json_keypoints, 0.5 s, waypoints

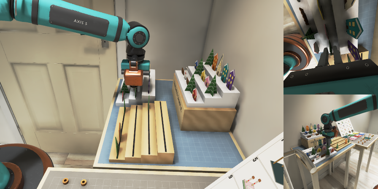R 599 407 78, 1 0 -100, 96 26 0, 16. Camera 837 -243 475, -26 81 -53, 95 32 2
{"arm": {"points": [598.2, 407.2, 197.9, 581.3, 402.3, 77.9, 616.3, 411.9, 78.0]}}

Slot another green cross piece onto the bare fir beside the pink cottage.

{"arm": {"points": [604.0, 373.7, 244.1, 587.2, 368.7, 124.0, 622.1, 378.5, 124.2]}}
